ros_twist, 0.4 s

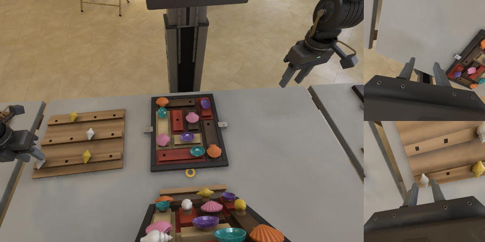R 508 -578 855, 0 0 -100, 3 100 0, 32. L 430 240 981, 0 0 -100, 17 -99 0, 47. Camera 790 -165 1393, -54 9 -84, 15 99 1

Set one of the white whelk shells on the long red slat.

right_twist: {linear: {x: 0.000, y: -0.001, z: -0.007}, angular: {x: 0.00, y: 0.00, z: 0.00}}
right_gripper: {position: 0.032}
left_twist: {linear: {x: 0.000, y: 0.000, z: 0.000}, angular: {x: 0.00, y: 0.00, z: 0.00}}
left_gripper: {position: 0.047}
